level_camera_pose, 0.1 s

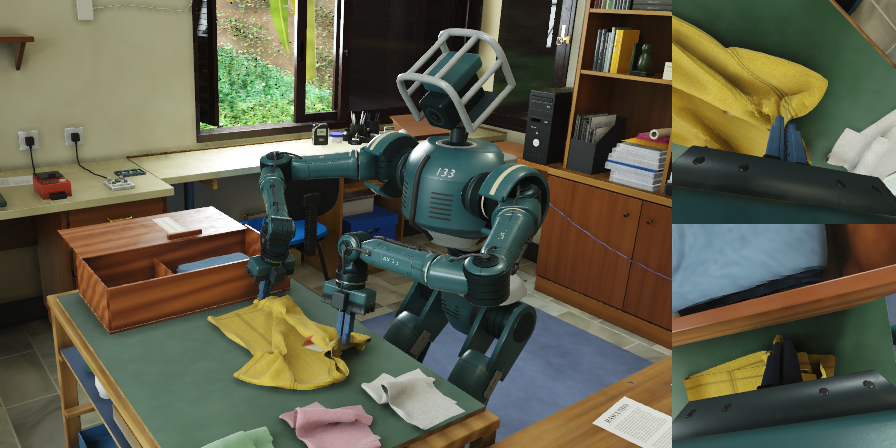R -159 727 1562, -21 94 27, 81 2 58, 2. L 39 710 1311, -9 98 -15, 82 -1 -57, 3. Base. Camera 764, 1 32 95, 100 -3 0
R460682640479594527581502558002 L510678578491598485582499443003 B500500500

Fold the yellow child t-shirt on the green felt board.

R460682641479594526582502558000 L509679578490598485582500443002
